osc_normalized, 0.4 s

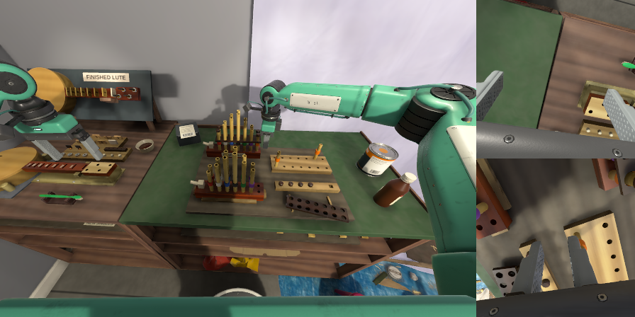R 665 -119 1096, 0 -1 -100, 97 -24 1, 27. L 481 467 1201, 0 0 -100, 0 100 0, 110. Base. Camera 138 1 1521, 72 0 -70, -1 -100 0

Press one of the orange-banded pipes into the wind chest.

[0.093, -0.372, -0.217, 0.006, 0.005, -0.327, 0.51, 0.000, 0.000, 0.000, 0.000, 0.000, 0.000, -1.00, 0.000, 0.000, 0.000]
